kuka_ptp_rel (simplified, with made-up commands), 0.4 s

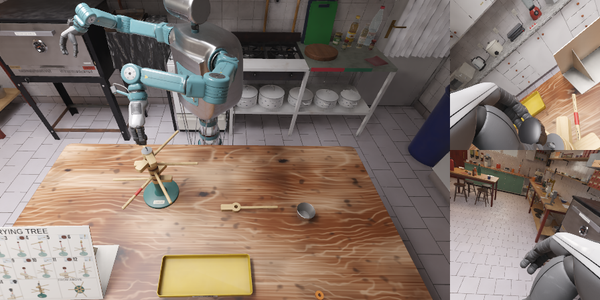R joints 96 62 -64 100 -126 98 -81, 556 -407 443, 39 20 -90, 45 -89 0, 56, tips 15 11 124, 21 82 125, 4 83 125. L joints 113 47 -96 97 67 -107 102, 529 335 378, 0 0 -100, -50 -87 0, 33, tips 16 -22 124, 22 -71 126, 4 -68 125. Torso joints 377. Base. Camera 691 1016 979, -44 -53 -73, -78 63 0

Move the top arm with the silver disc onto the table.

R: PTP_REL {A1 0.07, A2 -0.06, A3 0.01, A4 0.16, A5 -0.01, A6 0.18, A7 0.12}
R: GRIP(56.2)
L: PTP_REL {A1 0.00, A2 0.20, A3 0.01, A4 0.12, A5 -0.02, A6 0.05, A7 -0.05}
L: GRIP(17.5)
SET_base({forward -8.6, left 16.6, turn_left 3.56})
